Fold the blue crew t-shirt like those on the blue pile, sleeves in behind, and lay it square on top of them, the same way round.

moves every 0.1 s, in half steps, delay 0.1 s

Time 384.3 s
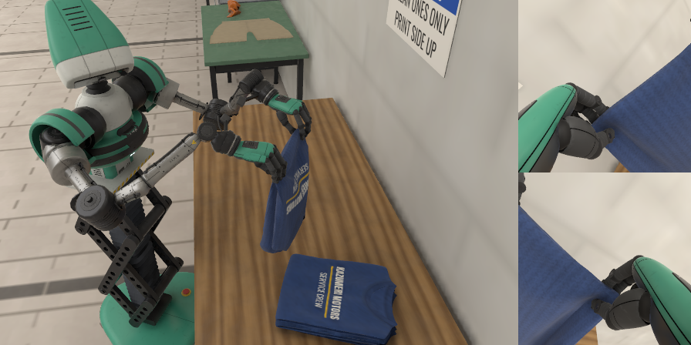C537 R506691492542591492589458485003t522543623i522563627m503559625r487552622l473554609e394691464 L526691541535591477424542550003t516457622i525439626m504439626r487445622l472445609e456713619

B507492503
B507492503
B507493503
B507492503
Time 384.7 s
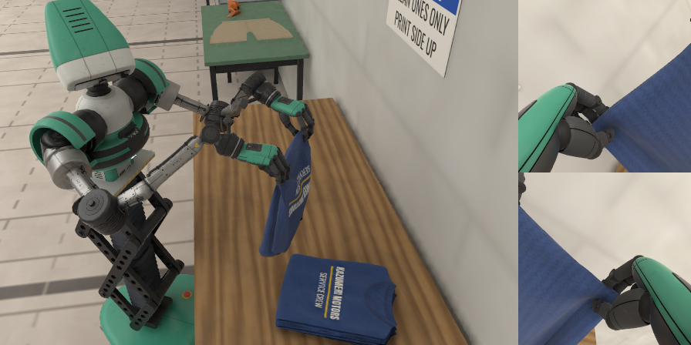C537 R509691489542591493589458486003t522543623i522563627m503559625r487552622l473554609e397691460 L528691538536591477424542549003t516457622i525439626m504439626r487445622l472445609e458713616

B507492503
B507492503
B507492502
B507492503
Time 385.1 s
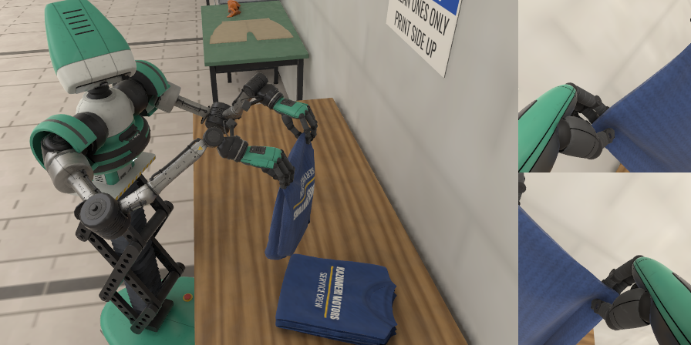C537 R511691486542591493590458487003t522543623i522563627m503559625r487552622l473554609e399691456 L530691535536591478423542548003t516457622i525439626m504439626r487445622l472445609e459713613

B507492503
B507492503
B507493502
B506493502
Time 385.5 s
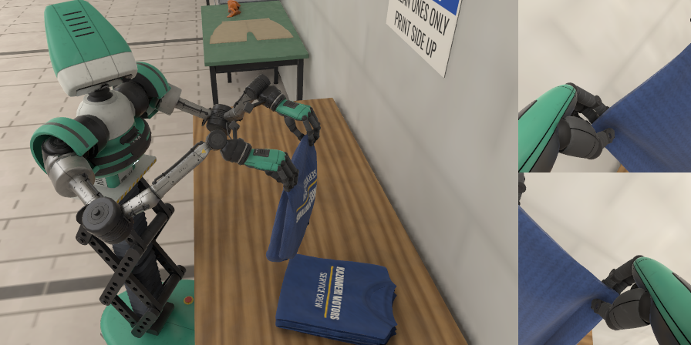C537 R513691483542591493590458488003t522543623i522563627m503559625r487552622l473554609e402691452 L531691533536591478423542548003t516457622i525439626m504439626r487445622l472445609e460713609

B506493503
B506494503
B505495502
B504495501
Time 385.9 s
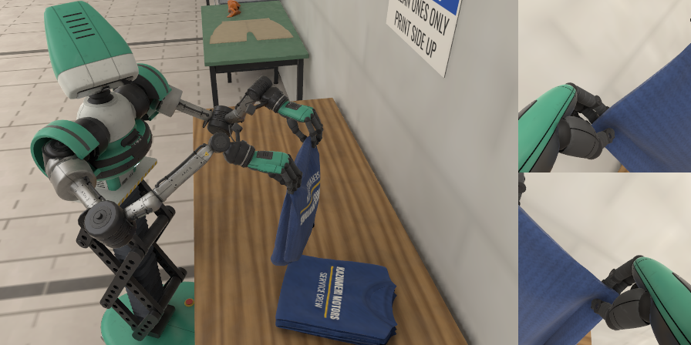C537 R515691480542591494590458488003t522543623i522563627m503559625r487552622l473554609e404691448 L533691530536591478423542547003t516457622i525439626m504439626r487445622l472445609e461713606

B504495501
B504496502
B503497502
B502498501
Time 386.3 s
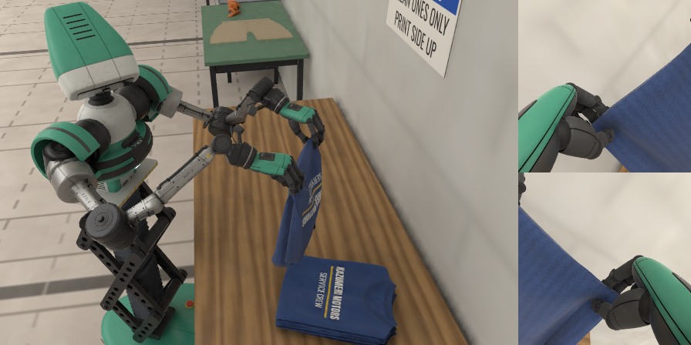C537 R517691479542591494590458489003t522543623i522563627m503559625r487552622l473554609e406691446 L534691529536591478422542547003t516457622i525439626m504439626r487445622l472445609e462713604

B502498500
hold
hold
hold
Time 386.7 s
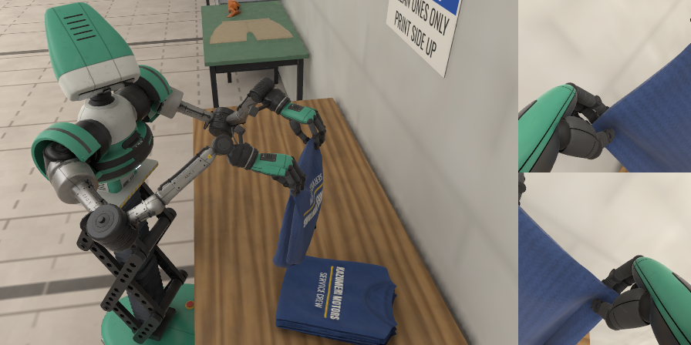C537 R517691478542591494590458489003t522543623i522563627m503559625r487552622l473554609e407691445 L535691528536591478422542547003t516457622i525439626m504439626r487445622l472445609e462713603

hold
hold
hold
hold
hold
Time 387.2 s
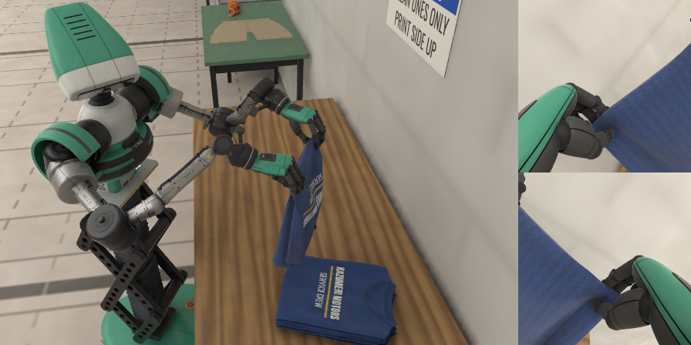C537 R517691478542591494590458489003t522543623i522563627m503559625r487552622l473554609e407691445 L535691528536591478422542547003t516457622i525439626m504439626r487445622l472445609e462713603

hold
hold
hold
hold
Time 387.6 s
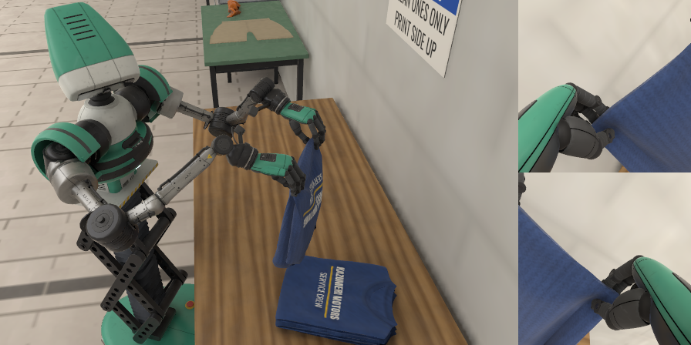C537 R517691478542591494590458489003t522543623i522563627m503559625r487552622l473554609e407691445 L535691528536591478422542547003t516457622i525439626m504439626r487445622l472445609e462713603

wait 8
B501499500
B503492502
B507482505
B512471507
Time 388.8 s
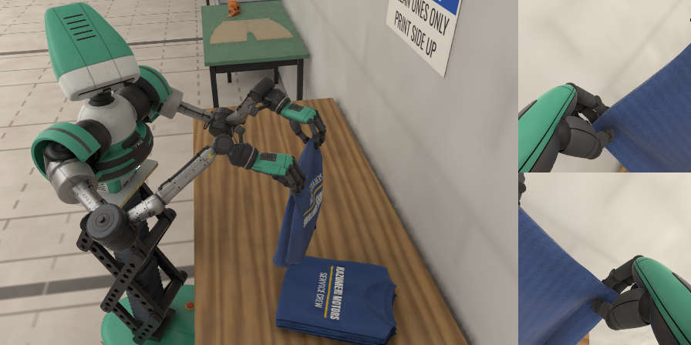C537 R518690478542591494590458489003t522543623i522563627m503559625r487552622l473554609e407691444 L535691528536591478422543546003t516457622i525439626m504439626r487445622l472445609e462713602

B516461509
B519452512
B522446514
B524442514
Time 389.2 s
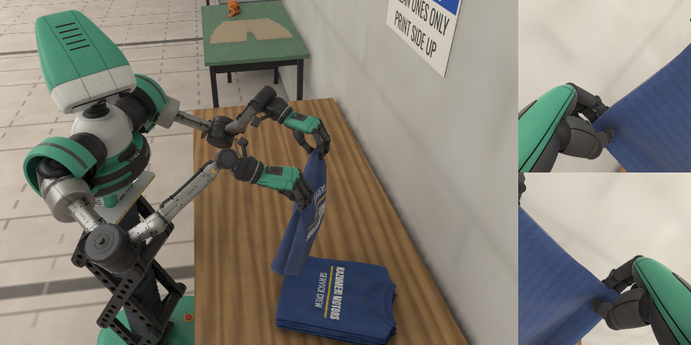C537 R521691461542591495590458492003t522543623i522563627m503559625r487552622l473554609e411691427 L537691512537591480421542544003t516457622i525439626m504439626r487445622l472445609e462713587

B525441515
B524442515
B522444514
B520450512
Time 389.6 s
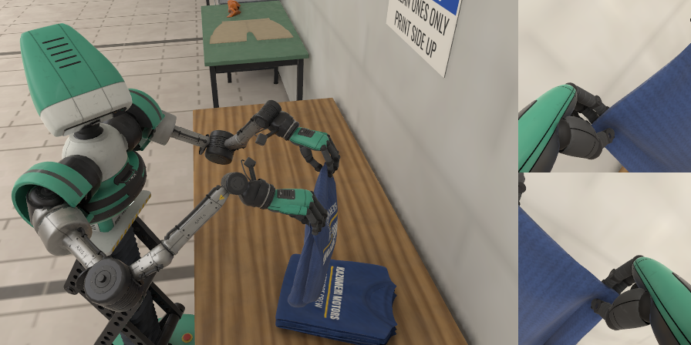C537 R527691440542591497591458496003t522543623i522563627m503559625r487552622l473554609e418691402 L541691491538591481419542541003t516457622i525439626m504439626r487445622l472445609e462713564

B518458510
B514467508
B509478506
B504490503
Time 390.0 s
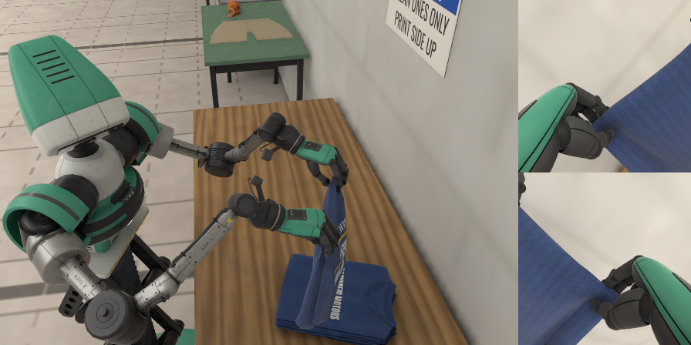C537 R532691425542591499591458498003t522543623i522563627m503559625r487552622l473554609e424691383 L544691477538591483418542538003t516457622i525439626m504439626r487445622l472445609e463713546

Lt504469483
hold
hold
hold
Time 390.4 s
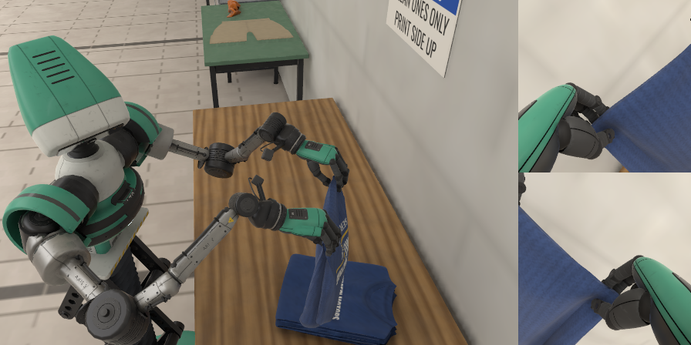C537 R532690426542591499591458499003t522543623i522563627m503558625r487552622l473554609e426691381 L543690478539591482418542538003t516458622i525439626m504439626r487445622l472445609e464713544

hold
hold
hold
hold
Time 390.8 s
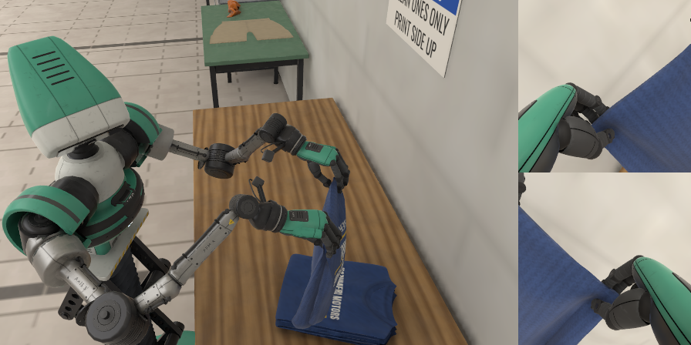C537 R532691425542591499591458499003t522543623i522563627m503558625r487552622l473554609e425691381 L544691477538591483418542538003t516458622i525439626m504439626r487445622l472445609e463713544

hold
hold
hold
hold
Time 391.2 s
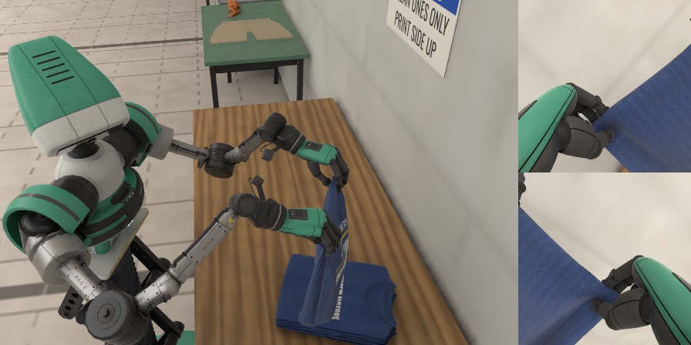C537 R532691426542591499591458499003t522543623i522563627m503558625r487552622l473554609e425691381 L544691477539591483418542538003t516458622i525439626m504439626r487445622l472445609e463713544

hold
hold
hold
hold
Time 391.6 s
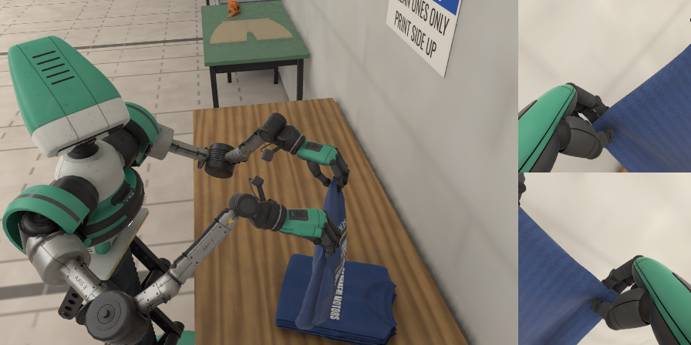C537 R532691426542591499591458499003t522543623i522563627m503558625r487552622l473554609e425691381 L544691477539591483418542538003t516458622i525439626m504439626r487445622l472445609e463713544

hold
hold
hold
hold
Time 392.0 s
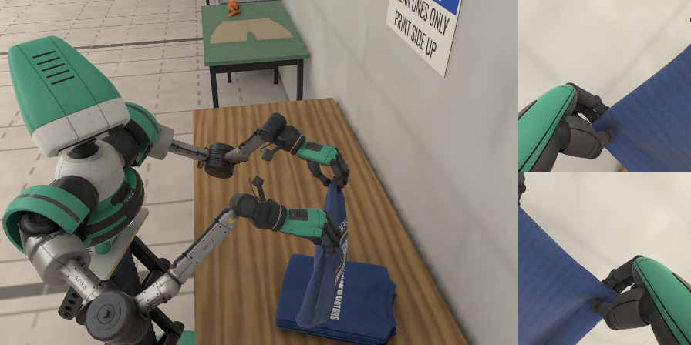C537 R532691426542591499591458499003t522543623i522563627m503558625r487552622l473554609e425691381 L544691477538591483418542538003t516458622i525439626m504439626r487445622l472445609e463713544

hold
hold
hold
hold
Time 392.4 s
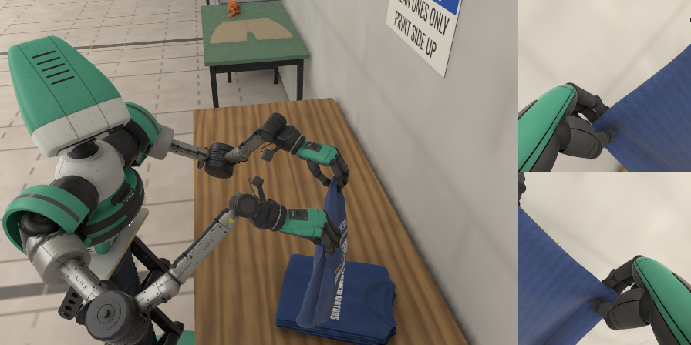C537 R532691426542591499591458499003t522543623i522563627m503558625r487552622l473554609e425691381 L544691477539591483418542538003t516458622i525439626m504439626r487445622l472445609e463713544

hold
hold
hold
hold
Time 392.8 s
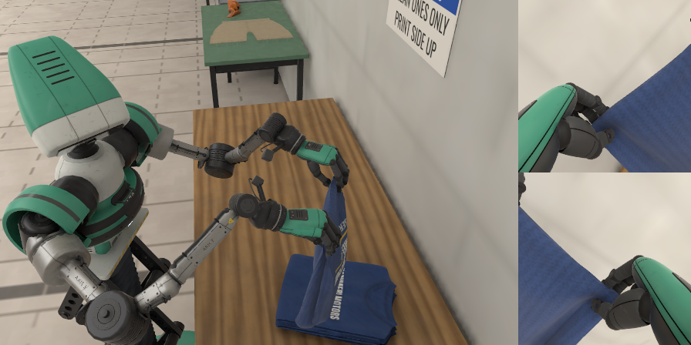C537 R532691426542591499591458499003t522543623i522563627m503558625r487552622l473554609e425691381 L544691477538591483418542538003t516458622i525439626m504439626r487445622l472445609e463713544

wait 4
Re502504501 Le503502499
Re504506501 L499496502e505504496
R499498502e506510502 Le508508496
Re506512502 Le509508494
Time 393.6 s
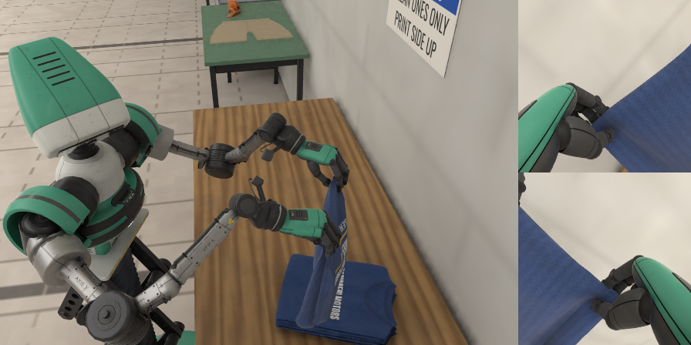C537 R532691426542591499591458499003t522543623i522563627m503558625r487552622l473554609e426691381 L544691477538591483418542538003t516458622i525439626m504439626r487445622l472445609e464713544

R500496500e509514501 Le512510494
Re509514501 L498496499e513512492
Re510520502 Le514514490
Re512520504 L498494499e516514491
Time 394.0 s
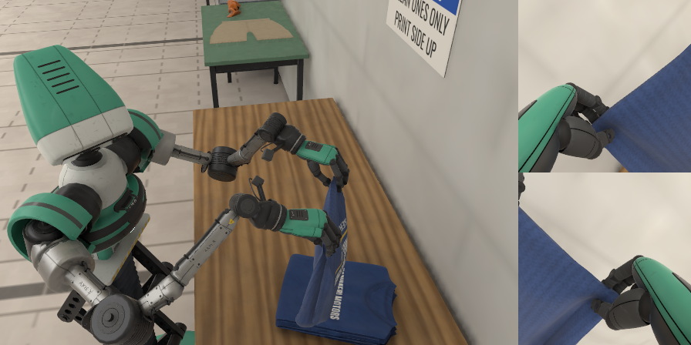C537 R532691426542591499591458499003t522543623i522563627m503558625r487552622l473554609e427694381 L544691477538591483418542538003t516458622i525439626m504439626r487445622l472445609e466716542

R497496501e512522504 Le517514490
Re514522505 Le517516490
Re514520505 Le517514490
Re514520505 Le517514490
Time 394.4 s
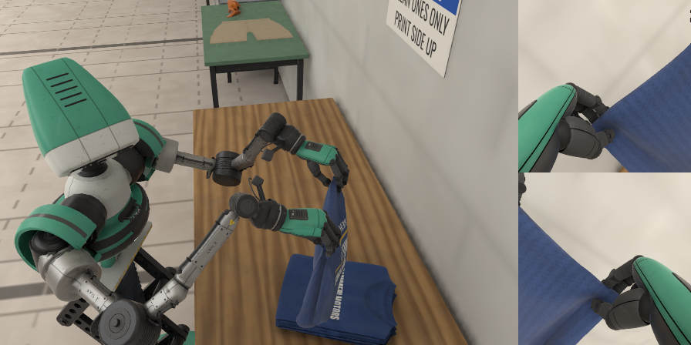C537 R532690426542591499591458499003t522543623i522563627m503558625r487552622l473554609e430699382 L544690477538591483418542538003t516458622i525439626m504439626r487445622l472445609e470719540

Re514520505 Le517514490
Re515522506 Le517514490
Re515522506 L497498501e517514490
Re515520506 Le517514490
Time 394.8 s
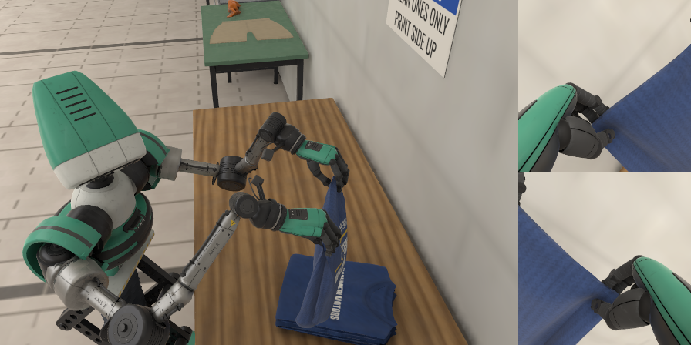C537 R532690426542591499591458499003t522543623i522563627m503558625r487552622l473554609e433704383 L544690477538591483418542538003t516458622i525439626m504439626r487445622l472445609e473722538

Re515520506 Le517514490
Re515522506 Le517512490
Re515520506 Le515512489
R500500500e515520506 Le515512489
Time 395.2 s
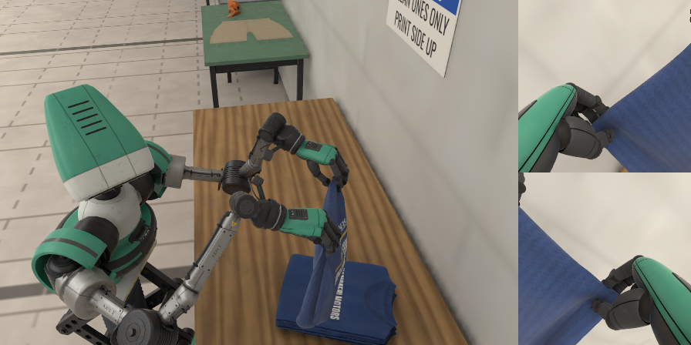C537 R532690426542591499591458499003t522543623i522563627m503558625r487552622l473554609e437709384 L544690477538591483418542538003t516458622i525439626m504439626r487445622l472445609e477725536

Re515520506 L498500499e515512489
Re515520506 Le515512489
Re514514505 Le513510492
L499500502
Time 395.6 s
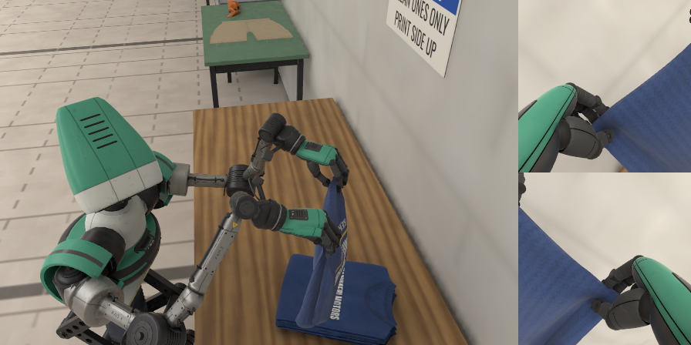C537 R532690426542591499591458498003t522543623i522563627m503558625r487552622l473554609e440713385 L544690477539591483418542538003t516458622i525439626m504439626r487445622l472445609e480728533

R498500499e506508502 Le505504496
R497500501e507508505
Re503508499
hold
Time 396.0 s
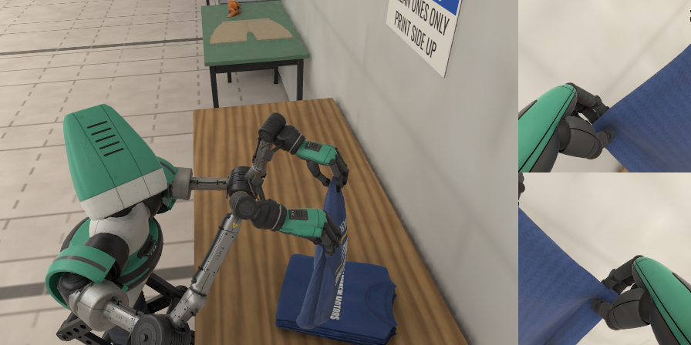C537 R532691426542591499591458499003t522543623i522563627m503558625r487552622l473554609e442715386 L543691478539591483418542538003t516458622i525439626m504439626r487445622l472445609e481729532

hold
hold
hold
hold
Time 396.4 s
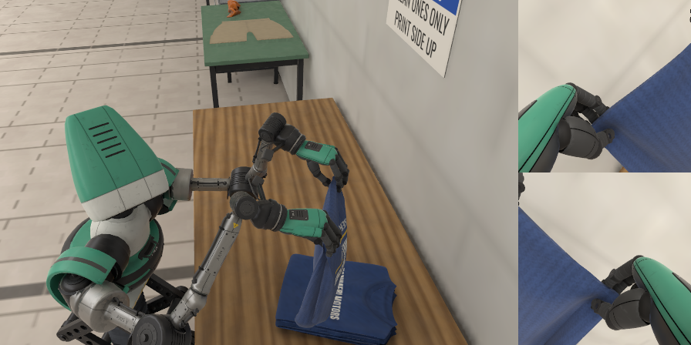C537 R532690426542591499591458498003t522543623i522563627m503558625r487552622l473554609e442715386 L544690477539591483418542538003t516458622i525439626m504439626r487445622l472445609e482729532

hold
hold
R506502502 L509504501498502499500
R513504502499500497500 L515506503497502498500e500502514
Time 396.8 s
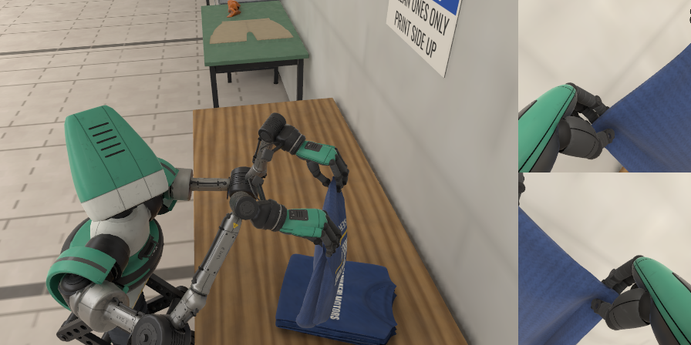C537 R532691426542591499591458498003t522543623i522563627m503558625r487552622l473554609e442715386 L544690477539590483418543538003t516458622i525439626m504439626r487445622l472445609e482729532

R523506506499500494500 L523508506498500496500
R529508508500500493500 L529506511497500493500
R536512508501500491500 L538510509496500492500
R542512510500500490500 L544510511496500492500
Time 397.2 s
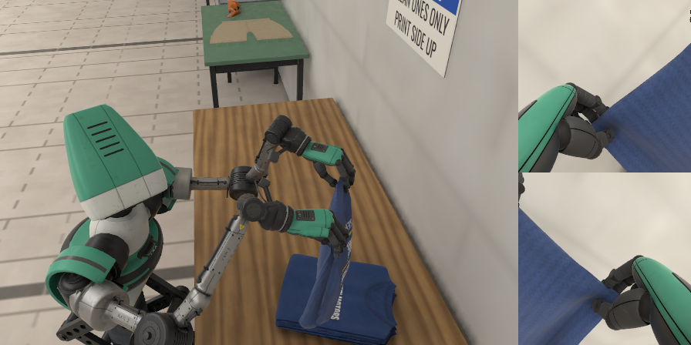C537 R537692427546589499589454499003t522543623i522563627m503558625r487552622l473554609e443715387 L549692479542589480420546538003t516457622i525439626m504439626r487445622l472445609e481730535

R548512511500500490500 L548512511494500491500
R551512514499500487500 L551512514494500488500
R553512515500500486500 L556514514494500488500
R556514514500502486500 L559514514494500488500
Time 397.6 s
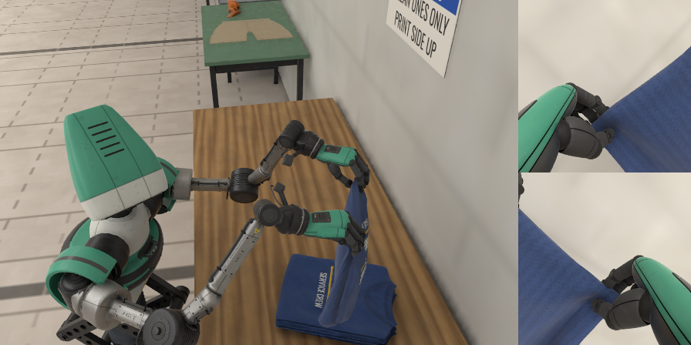C537 R548695429553585498585447499003t522543623i522563627m503559625r487552622l473554609e446717391 L561695481548585477423553536003t516457622i525439626m504439626r487445622l472445609e481733536

R559516514500502486500 L560514512495502487500
R559516514500500486500 L560516515495502487500
R559514514500500486500 L562518516495500487500
R560516515500502486500 L561518513495500487500
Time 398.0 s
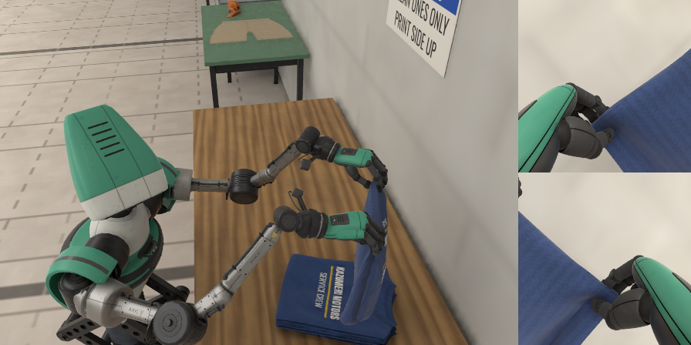C537 R562698432560580498580440498003t522543623i522563627m503559625r487552622l473554609e450719398 L574698484554580473429561535003t516457622i525439626m504439626r487445622l472445609e481735537

R560518515499502484500 L560518512494500488500
R559518514499502484500 L559516514492500487500
R554518513500500486500 L557518513494500488500
R551518514500500486500 L552518512495500487500
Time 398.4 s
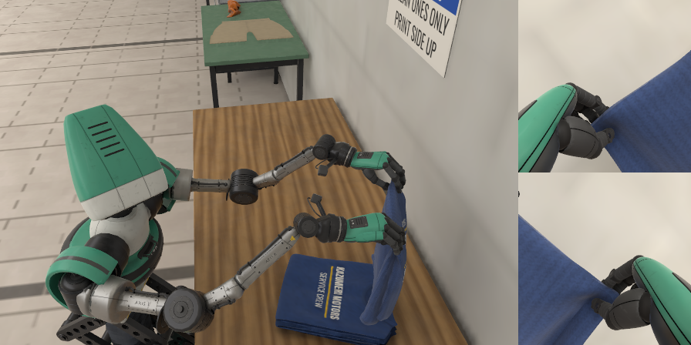C537 R575702435568573497573432498003t522543622i522563627m503559625r487552622l473554609e453720407 L588702487561573469434568532003t516457622i525438626m504439626r487444622l472445609e481734536

R548518511499502487500 L546518510495500489500
R544518511501502488500 L543520508495500489500
R538518509500500490500 L539520507495500489500
R531520507500500490500 L533520508496500492500
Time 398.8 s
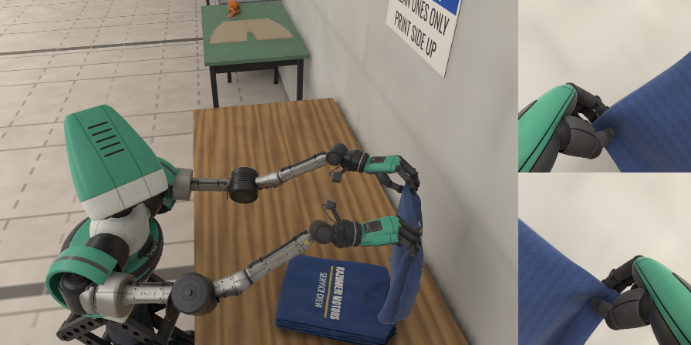C537 R585706438573568497568426498003t522544622i522563627m503559625r487552622l473554609e456720417 L598706489566567467440574530003t516457622i525438626m504439626r487444622l472445609e481731534

R525520505 L525520505i495523490
R518518505501502496500 L518518503498500496500
R508514503e500494514 L509516501
R502516501e498502492 L502516501
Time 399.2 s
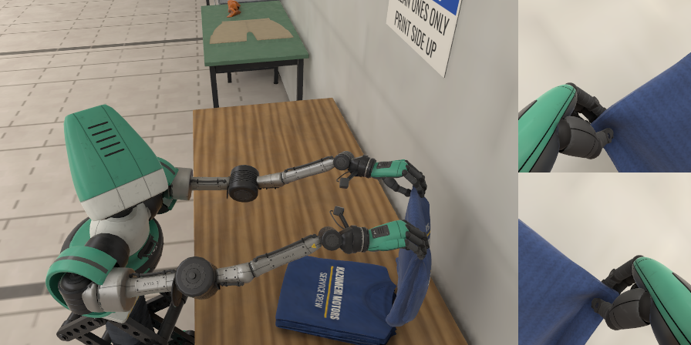C537 R591711439576565497565424497003t522544622i522563627m503559625r487552622l473554609e457717427 L604710490568565465442576529003t514457622i519438626m503439626r487445622l472445609e481728532

R499518497 L499520502
R498520499 L499520502
R498522499 L499522502
R498520499 L498522499
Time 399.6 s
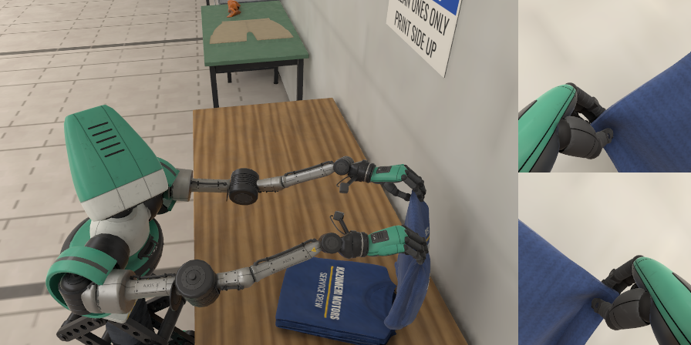C537 R591715439576565496565424497003t522544622i522563627m503559625r487552622l473554609e457719425 L604715490568565466442576529003t514457622i519438626m503439626r487445622l472445609e481731533

R498522499 L498518499
R498518499 L500518500
R500510500 L499510502e499506509
hold
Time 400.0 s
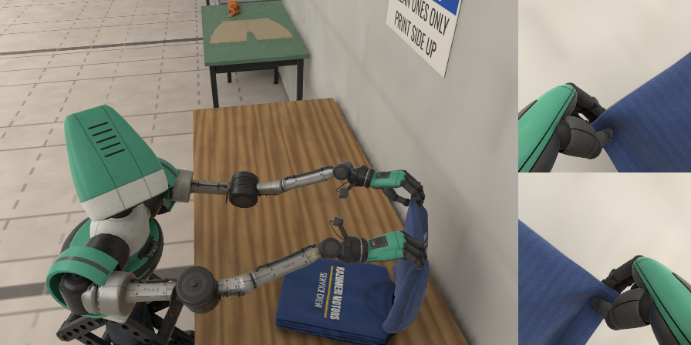C537 R591719439576565496565424497003t522544622i522563627m503559625r487552622l473554609e457722422 L604719490568565466442576529003t514457622i519438626m503439626r487445622l472445609e481735533

L497498501
hold
hold
hold
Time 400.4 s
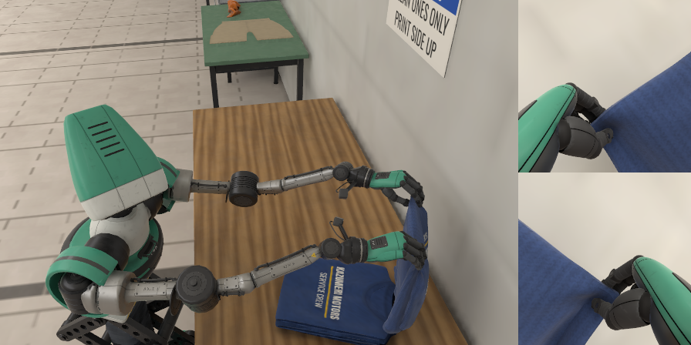C537 R591719439576565496565424497003t522544622i522563627m503559625r487552622l473554609e457722423 L604719490568564466442576529003t514457622i519438626m503439626r487445622l472445609e481735534

R496506499501500498500 L496506502
R490516500e497514469 L492514502
R484520501501500498500 L485520504
R478518504 L477518506
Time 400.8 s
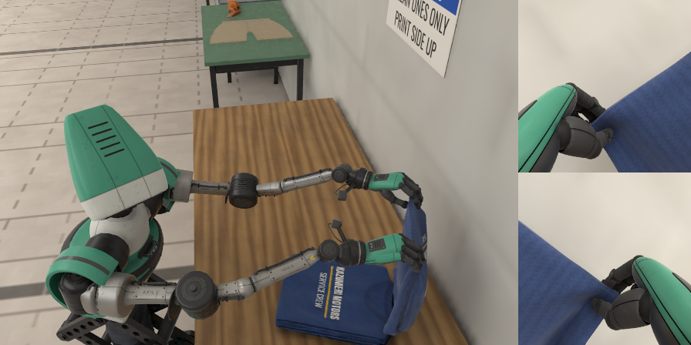C537 R590722439577564497564423497003t522544622i522563627m503559625r487552622l473554609e457724420 L603722490568565466442576529003t514457622i519438626m503439626r487445622l472445609e481737535

R470518508 L470518508502500501500
R464514509501500503500 L465514512
R459512510499500504500 L460510512501500503500
R454510510499500504500 L456510514502500504500
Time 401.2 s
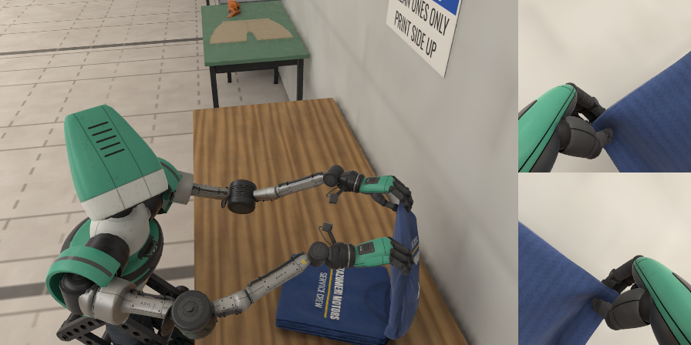C537 R583726441576565497565424497003t522544622i522563627m503559625r487552622l473554609e455729410 L596726492568565466442576529003t514457622i519438626m503439626r487445622l472445609e479748540

R452510510501500506500 L453508511502500504500
R450510512501498506500 L452508513501500506500
R452508513501498506500e485504465 L452508513501500506500
R453510511501500506500 L454510514504500505500
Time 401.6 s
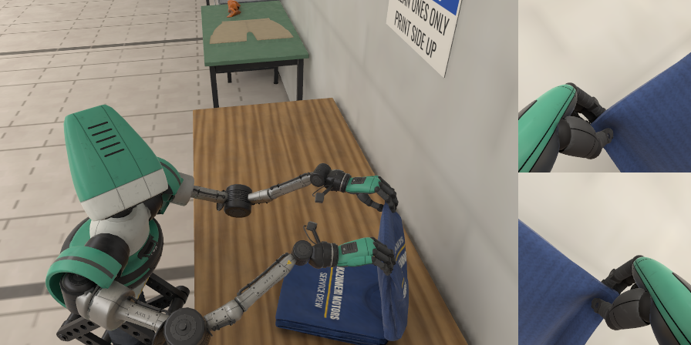C537 R573728443574567497567426497003t522544622i522563627m503559625r487552622l473554609e451733401 L586728495566568467439573530003t514457622i519438626m503439626r487445622l472445609e475757545

R453510511499500504500 L453512511
R455516513498500506500 L455514513502500504500
R456518511501500506500 L455518513501500506500
R456524511501500506500 L455524513503500507500
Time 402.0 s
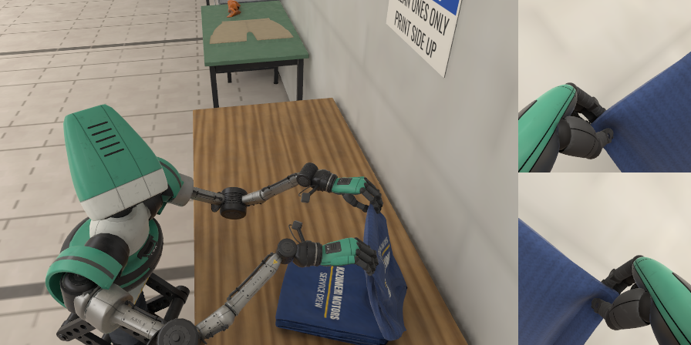C537 R563731446571570497570429497003t522544622i522563627m503559625r487552622l473554609e448735395 L576731497564570469437571531003t514457622i519438626m503439626r487445622l472445609e470764550

R456530511499500504500 L456532511
R456536511499500504500e484512477 L458536512502502504500
R455542513501500506500 L456540514501500506500
R456544511501500506500 L456544511503500507500
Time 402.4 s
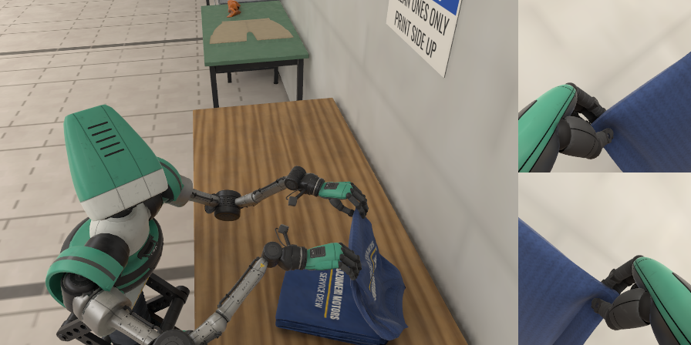C537 R553739448569572497572431497003t522544622i522563627m503559625r487552622l473554609e445739390 L567739500561573469435569533003t514457622i519438626m503439626r487445622l472445609e464771556

R456546511501500506500 L456546511
R455548513499500504500 L455548513502500504500
R456552511498500506500 L455552513501500506500
R456554511 L458554512501500506500
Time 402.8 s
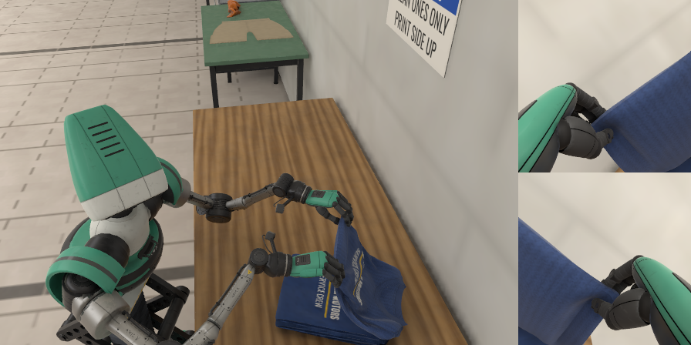C537 R544749451566575497575434497003t522544622i522563627m503559625r487552622l473554609e441744387 L557749502559575471433566533003t514457622i519438626m503439626r487445622l472445609e455778561

R456554511501500503500e482522487 L459554510502500504500
R456552511 L457554509
R459550510 L459552510
R462550510 L463548511
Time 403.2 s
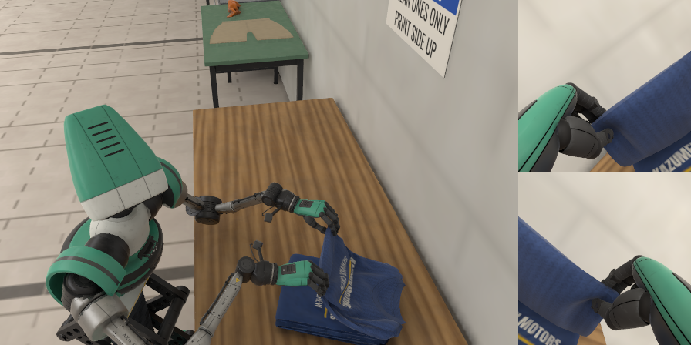C537 R534761453565576497576435497003t522544622i522563627m503559625r487552622l473554609e437749385 L547761505558576471431564534003t514457622i519438626m503439626r487445622l472445609e444784566

R467544509 L467544509
R474536506 L473536508
R483520503 L485522504
L494506501
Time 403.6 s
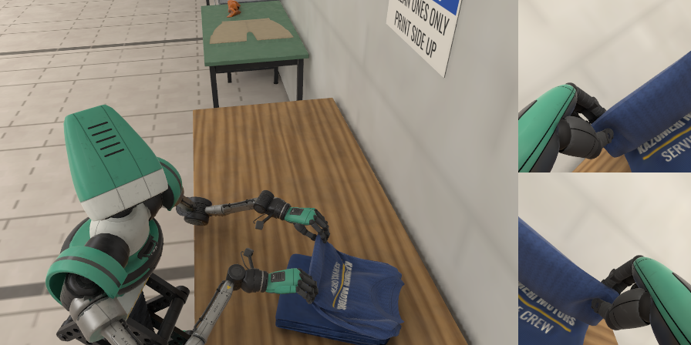C537 R528770455565576497576435497003t522543622i522563627m503559625r487552622l473554609e434755384 L541770506558576471431564534003t514457622i519438626m503439626r487445622l472445609e434788569

R500500500
hold
hold
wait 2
R489512502502500501500 L489514502
